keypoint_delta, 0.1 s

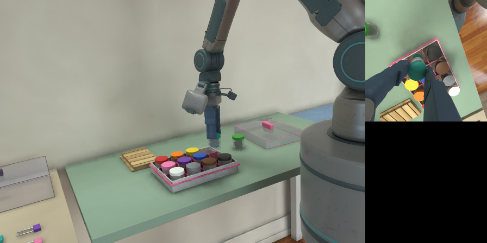R 63 363 1049, -4 99 -11, -33 -12 -94, 39. Base. Camera 482, -3 28 96, 100 10 0

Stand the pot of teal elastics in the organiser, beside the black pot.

R500517500499499495502501505 B500500500
